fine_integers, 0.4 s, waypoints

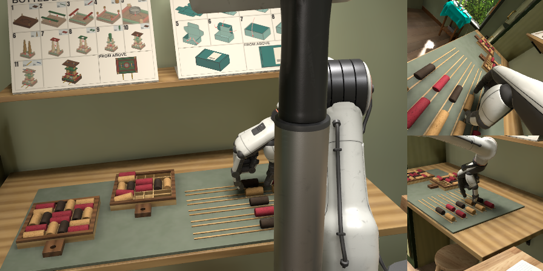R 611 -58 51, 11 -2 -99, 14 99 0, 37, tips 21 27 177, 21 107 178, 9 62 105, -14 57 94, -30 55 85. Base. Camera -401 340 629, 90 -23 -36, -27 -96 -6
61140,-5834,5108,2098,30191,-124,3660,2092,2651,17680,2133,10687,17786,876,6194,10537,-1406,5710,9388,-3012,5536,8480,0,0,0

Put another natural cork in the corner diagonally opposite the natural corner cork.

61178,-5803,3753,2136,30162,-133,1362,2192,3873,17580,2245,9490,17688,874,6216,10509,-1406,5710,9188,-2980,5526,8435,-2,8,2
